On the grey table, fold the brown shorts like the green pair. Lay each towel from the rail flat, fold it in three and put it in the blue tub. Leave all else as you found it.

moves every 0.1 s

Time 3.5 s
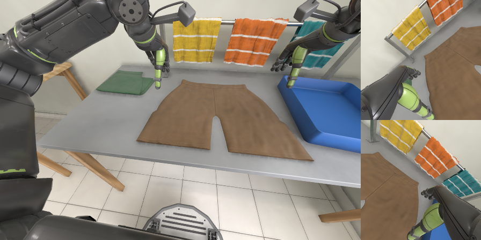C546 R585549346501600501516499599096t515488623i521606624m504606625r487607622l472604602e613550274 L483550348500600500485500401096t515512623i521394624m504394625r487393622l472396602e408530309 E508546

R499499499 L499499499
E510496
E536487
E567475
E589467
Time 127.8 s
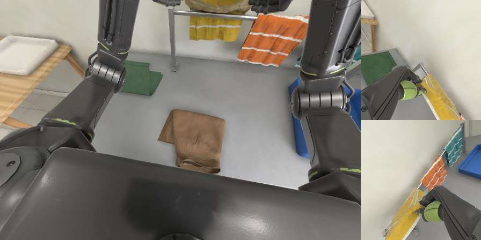C562 R550529365449541576585534539000t516542625i522551626m506548626r487547622l472549610e586567296 L500530374575541552565466432000t516456625i523445627m503456623r487453621l473452610e443568324 E510562

R500466497 L499466496503500500500e497471506
R500465497502500500500 L499466497503500499500e492468505
R499465497503500500500 L499466498503500499500e497472503
R499466498504500499500 L499466498503500499500
R500467499504500499500 L500466498503500499500
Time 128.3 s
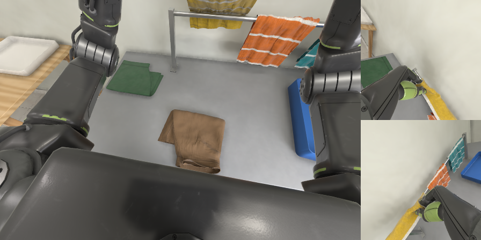C562 R550512364449537578586531541000t516542625i522551626m506548626r487547622l472549610e584554299 L500512374575537554565469431000t516456625i523445627m503456623r487453621l473452610e442554326 E510562

R500467499503500500500e498489502 L500466499503500500500e502474500
R500466498503500500500e497474501 L500466498504500500500e495470499
R499465498503501499500 L499466498504500499500e496472498
R499465498504501499500 L499465498504500499500
R499470499504500499500 L499470499503500499500
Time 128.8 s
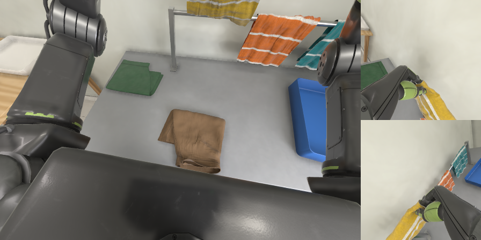C562 R550493364450533580586528542000t516542625i522551626m506548626r487547622l472549610e581539300 L500493374576533556565473429000t516456625i523445627m503456623r487453621l473452610e443538326 E510562

R500472499 L500473499503500499500e499478496
R500478498502500500500 L501478498e496481496
R500485498502500500500e502488497 L499484498e498487497
R500491498e504493497 L499492498501500500500e498494498
L500498499
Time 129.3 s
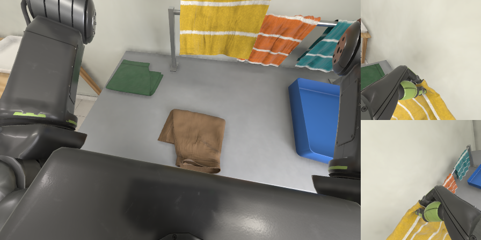C562 R550484364450531581586526543000t516542625i522551626m506548626r487547622l472549610e581531298 L500485374576532557565475428000t516456625i523445627m503456623r487453621l473452610e442529324 E510562

hold
hold
E499499
E487488
E470470
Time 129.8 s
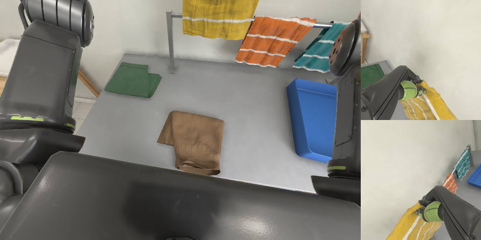C561 R546484365448531579585526545000t516542625i522551626m506548626r487547622l472549610e579531300 L496485373574531559567475430000t516456625i523445627m503456623r487453621l473452610e439529322 E508560

E458458
E464464
R500499499
hold
hold
